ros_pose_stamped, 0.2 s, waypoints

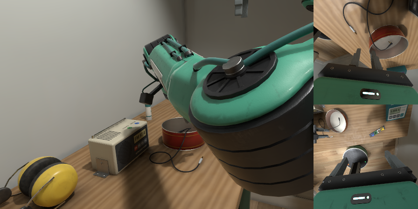R 547 -335 389, 0 0 -100, 0 -100 0, 110. L 629 -71 102, -18 -38 -91, 80 -60 9, 30. Camera 422 496 325, 47 -84 -27, -88 -47 -7
right_pose: {position: {x: 0.5468, y: -0.3354, z: 0.3886}, orientation: {x: -1.000, y: 0.000, z: 0.001, w: 0.001}}
right_gripper: {position: 0.1100}
left_pose: {position: {x: 0.6293, y: -0.0707, z: 0.1023}, orientation: {x: 0.877, y: 0.429, z: -0.170, w: 0.133}}
left_gripper: {position: 0.0302}

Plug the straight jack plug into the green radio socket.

right_pose: {position: {x: 0.5465, y: -0.3352, z: 0.3889}, orientation: {x: -1.000, y: 0.000, z: 0.000, w: 0.000}}
left_pose: {position: {x: 0.5990, y: -0.0341, z: 0.0986}, orientation: {x: 0.797, y: 0.528, z: -0.229, w: 0.181}}
